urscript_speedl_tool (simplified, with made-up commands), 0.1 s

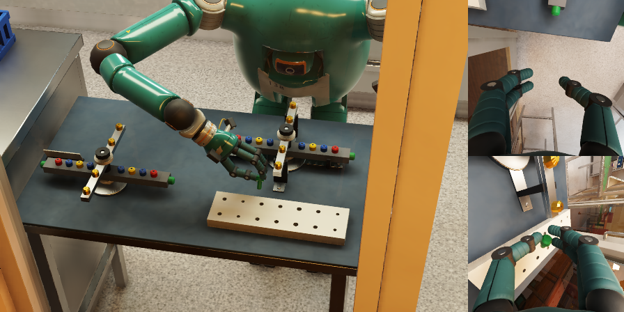R 12 1217 1305, 75 64 -19, 59 -76 -27, 11, tips 0 -14 145, 12 11 145, -12 16 146. L 358 1151 1382, 0 100 0, 14 0 99, 40, tips 0 29 145, 12 -28 147, -12 -28 146. Base. Camera 1303, -2 66 75, 100 4 0

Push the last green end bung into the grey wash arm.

right: speedl(in_tool([0.101, -0.072, -0.092, 0.23, 0.04, -1.28]), a=5)
right: rq_move(255)
right: set_thumb([0.000, 0.000, 0.000])
right: set_index([0.000, 0.000, 0.000])
right: set_middle([0.000, 0.000, 0.000])
left: speedl(in_tool([0.000, 0.000, 0.000, 0.00, 0.00, 0.00]), a=5)
left: rq_move(174)
left: set_thumb([0.000, 0.000, 0.000])
left: set_index([0.000, 0.000, 0.000])
left: set_middle([0.000, 0.000, 0.000])
set_base([0.000, 0.000, 0.00])
